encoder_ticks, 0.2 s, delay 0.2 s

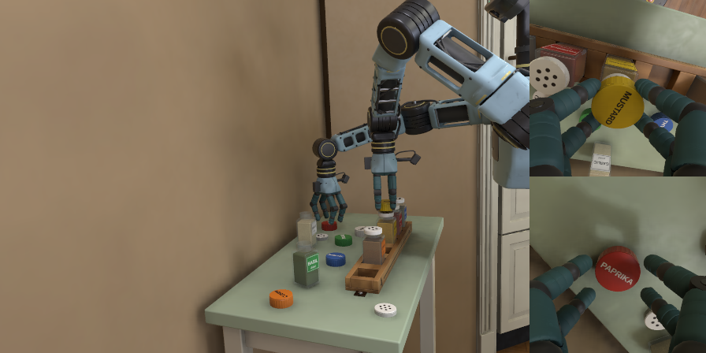R joints 87 22 -104 57 95 -76 -115, 593 -166 39, 0 -1 -100, -87 50 0, 47, tips 19 -31 131, 19 32 131, -19 31 131, -19 -31 131. L joints 136 0 -133 107 -43 49 173, 380 -4 133, -1 0 -100, -22 97 0, 29, tips 19 23 130, 19 -23 131, -19 -23 131, -19 23 131. Torso joints 709. Base. Camera 135 1168 420, 45 -88 -17, -90 -44 -7
3035,2294,862,2700,3134,1188,744,47,19,-31,131,19,32,131,-19,31,131,-19,-31,131,3592,2053,539,3267,1555,2603,4012,29,19,23,130,19,-23,131,-19,-23,131,-19,23,131,709,0,0,2048

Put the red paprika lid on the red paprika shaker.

3009,2287,861,2685,3123,1209,740,33,19,-22,131,19,24,131,-19,24,131,-19,-23,131,3568,2031,518,3265,1540,2568,4022,15,18,9,126,20,1,121,-18,1,121,-18,-1,122,709,0,0,2048
